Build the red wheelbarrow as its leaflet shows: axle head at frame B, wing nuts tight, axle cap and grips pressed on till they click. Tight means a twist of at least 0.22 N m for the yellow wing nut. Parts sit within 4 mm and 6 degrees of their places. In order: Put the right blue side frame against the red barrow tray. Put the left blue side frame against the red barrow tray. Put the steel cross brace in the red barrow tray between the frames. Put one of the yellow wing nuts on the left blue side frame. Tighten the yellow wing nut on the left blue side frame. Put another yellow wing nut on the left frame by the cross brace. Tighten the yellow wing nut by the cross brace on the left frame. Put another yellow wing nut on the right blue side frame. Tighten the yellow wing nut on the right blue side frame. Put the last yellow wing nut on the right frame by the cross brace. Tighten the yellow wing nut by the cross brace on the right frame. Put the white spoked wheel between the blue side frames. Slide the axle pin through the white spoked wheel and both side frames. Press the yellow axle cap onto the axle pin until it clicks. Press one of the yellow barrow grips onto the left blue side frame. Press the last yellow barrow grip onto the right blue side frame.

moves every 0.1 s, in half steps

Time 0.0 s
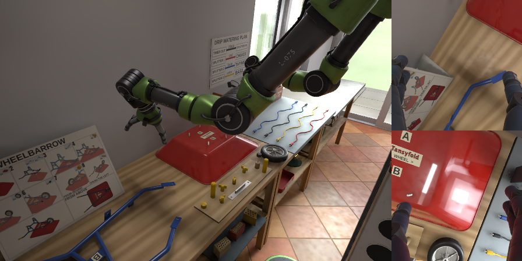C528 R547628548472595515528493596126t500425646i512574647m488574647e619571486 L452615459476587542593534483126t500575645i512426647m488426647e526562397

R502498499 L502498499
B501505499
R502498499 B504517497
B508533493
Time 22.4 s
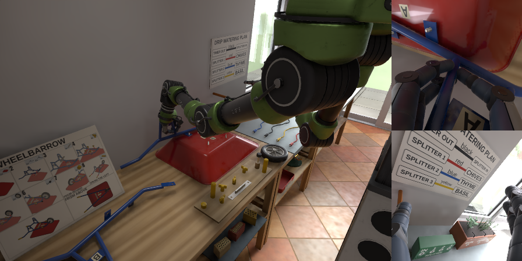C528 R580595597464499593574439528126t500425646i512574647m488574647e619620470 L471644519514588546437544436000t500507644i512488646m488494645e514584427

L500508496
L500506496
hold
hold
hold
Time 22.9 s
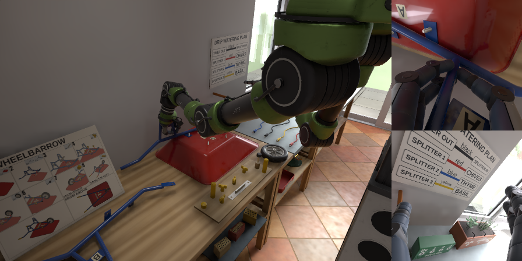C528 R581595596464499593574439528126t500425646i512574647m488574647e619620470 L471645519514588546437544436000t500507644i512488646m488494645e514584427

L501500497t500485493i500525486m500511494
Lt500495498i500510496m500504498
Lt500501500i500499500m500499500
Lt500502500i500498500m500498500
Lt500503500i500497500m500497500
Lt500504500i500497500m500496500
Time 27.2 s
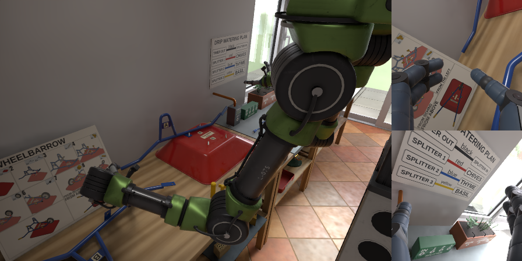C528 R580595596464499593574439528126t500425646i512574647m488574647e619620470 L432640424470534589571570497038t500528646i512473647m488473647e521620362

L445536347518434445500
L459554353516436441500
L472570363515438435500
L491584376514442431500
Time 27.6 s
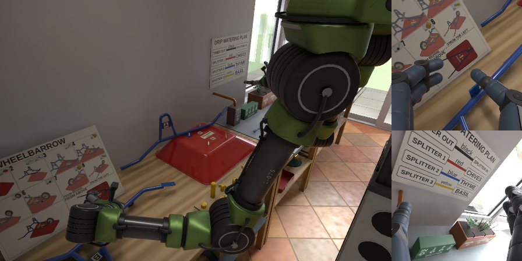C528 R580595596464499593574439528126t500425646i512574647m488574647e619620470 L424647400452538579584545530038t500528646i512473647m488473647e522620357

L506594388513446430500
L523592405515452433500
L531582421514458440500
L531560439513466454500
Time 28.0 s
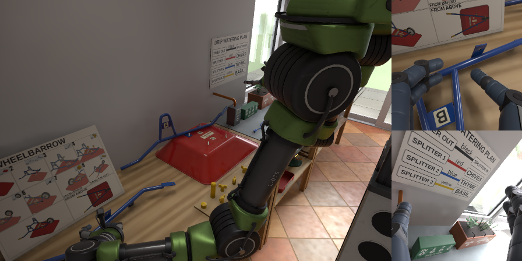C528 R580595596464499593574439528126t500425646i512574647m488574647e619620471 L426661384448551569583510555038t500528646i512473647m488473647e524621353

L524538453511474468500
L517520470508484480500
hold
hold
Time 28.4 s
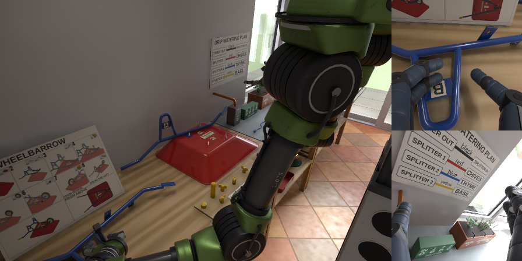C528 R580595596464499593574439528126t500425646i512574647m488574647e619620471 L429666378449555566577495564038t500528646i512473647m488473647e526621352

hold
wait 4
L501500502
hold
hold
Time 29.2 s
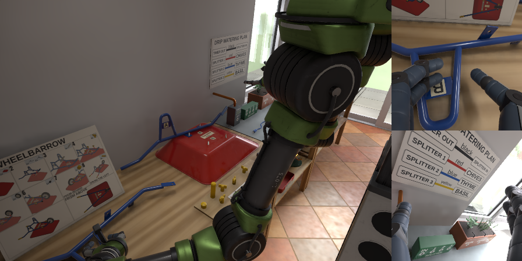C528 R580595596464499593574439528126t500425646i512574647m488574647e619620471 L429667378449555566576495564038t500528646i512473647m488473647e526621352

hold
hold
L494508510
L486518522
L478528533
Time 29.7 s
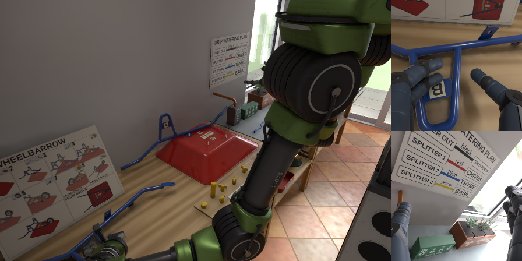C528 R580595596464499593574439528126t500425646i512574647m488574647e619620471 L428668380449555566576495564038t500528646i512473647m488473647e525621353

L473530537
L474528534
L479524530
L487516519
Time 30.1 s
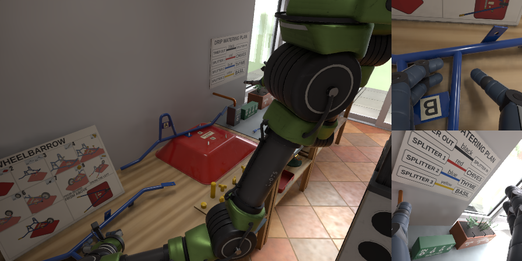C528 R580595596464499593574439528126t500425646i512574647m488574647e619620471 L424673385449555566577495564038t500528646i512473647m488473647e521620353

hold
hold
hold
hold
Lt500494500i500505500m500505500
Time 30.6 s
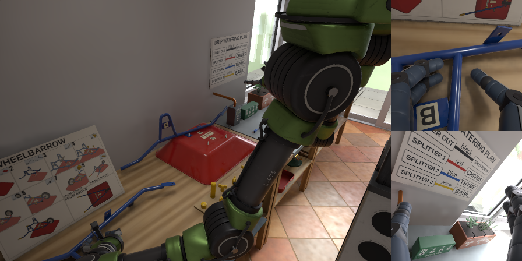C528 R580595596464499593574439528126t500425646i512574647m488574647e619620470 L423674387449555566576495564038t500528646i512473647m488473647e520619353

hold
Lt500494500i500505500m500505500
Lt500494500i500505500m500505500
Lt500494500i500505500m500505500
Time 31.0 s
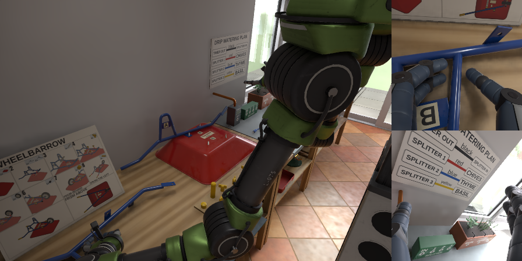C528 R580595596464499593574439528126t500425646i512574647m488574647e619620470 L423674387449555566576495564024t500521646i512480647m488479647e520619353

Lt500494500i500505500m500505500
Lt500494500i500505500m500505500
Lt500494500i500505500m500505500
Lt500494500i500505500m500505500
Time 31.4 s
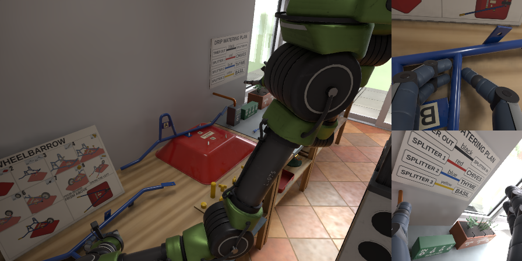C528 R580595596464499593574439528126t500425646i512574647m488574647e619620470 L423674387449555566576495564014t500515646i512484647m488484647e520619353

Lt500499500i500505500m500505500
Li500505500m500505500
Lt500499499i500501500m500501500
Lt500485493i500508496m500509496
Lt500473486i500517492m500517492
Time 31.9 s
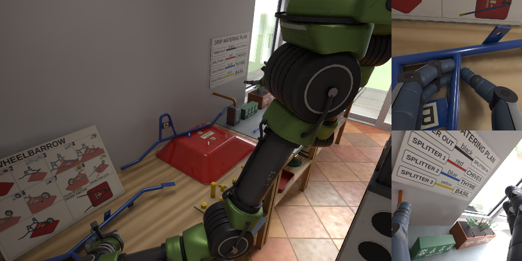C528 R580595596464499593574439528126t500425646i512574647m488574647e619620470 L423674387449555566576495564006t500511645i512489646m488488647e520619353

Lt500467479i500524487m500524487
Lt500469481m500524487
Lt500471481
Lt500471482
Lm500524487
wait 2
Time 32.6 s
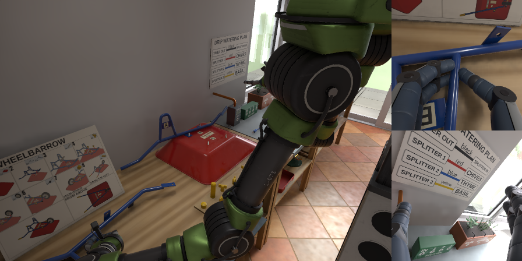C528 R580595596464499593574439528126t500425646i512574647m488574647e619620470 L423674387448555565576495565004t500509644i512489646m488488646e520619353

L500478500
L500456500
L500432500
L501416502t500473483i500525486
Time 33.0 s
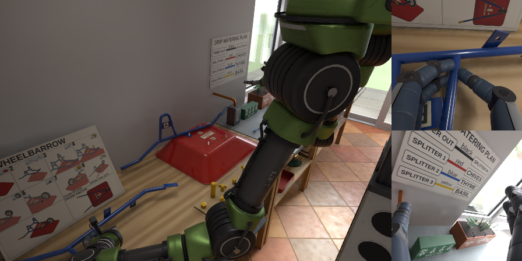C528 R580595596464499593574439528126t500425646i512574647m488574647e619620470 L423669387449556565576495564003t500508644i512489646m488489646e521620354

L499408503
L503406507499500498500
L516414530496498491500
L535424559494494483500
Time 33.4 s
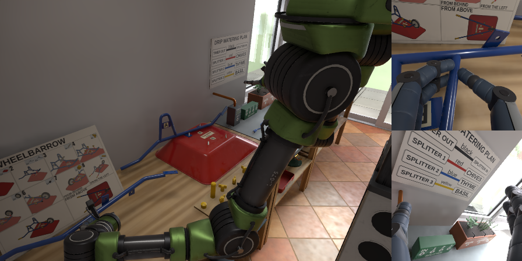C528 R580595596464499593574439528126t500425646i512574647m488574647e619620470 L424654389450558564576494565003t500508644i512488646m488489646e523620354

L557434590491492476500
L574440613490494469500
L585444623488496466500
L592446627486500462500
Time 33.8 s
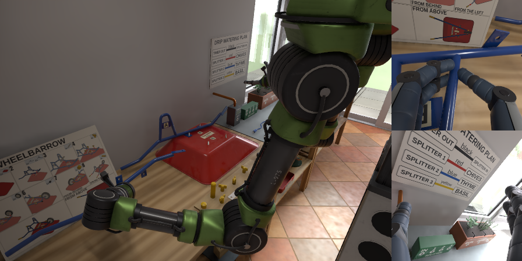C528 R580595596464499593574439528126t500425646i512574647m488574647e619620470 L434645406458570558572487568003t500508644i512488646m488489646e530622359

L595450625485502463500
L599452623484504461500
L600456621483504459500
L600458621479504457500
